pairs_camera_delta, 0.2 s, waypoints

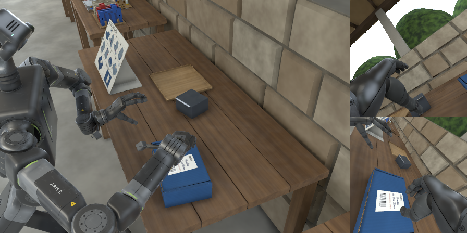R 17 129 1128, 11 61 79, 18 -79 59, 36, tips 15 21 124, 20 72 125, 4 73 126, -13 73 122, -27 75 109. L -148 -23 1353, 88 13 46, -36 82 45, 96, tips 16 13 123, 21 -106 124, 4 -106 125, -13 -107 121, -28 -104 103. Base. Camera 973, -6 -79 -61

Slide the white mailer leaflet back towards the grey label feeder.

R: position x=+1 y=+0 z=+1 rotation rx=-0.2 ry=+0.0 rz=+0.1 grip=-1 thumb thumb_x=+0 thumb_y=+0 thumb_z=+0 index index_x=+1 index_y=+0 index_z=+0 middle middle_x=+0 middle_y=-1 middle_z=+0 ring ring_x=+0 ring_y=+1 ring_z=+1 little little_x=+0 little_y=+0 little_z=+0 | L: position x=+1 y=+0 z=+1 rotation rx=+0.0 ry=+0.1 rz=+0.1 thumb thumb_x=+0 thumb_y=+0 thumb_z=+0 index index_x=+0 index_y=+0 index_z=+0 middle middle_x=+0 middle_y=+0 middle_z=-1 ring ring_x=+0 ring_y=+0 ring_z=+0 little little_x=+0 little_y=-1 little_z=-1 | base forward=+3 left=+45 turn_left=+3.2
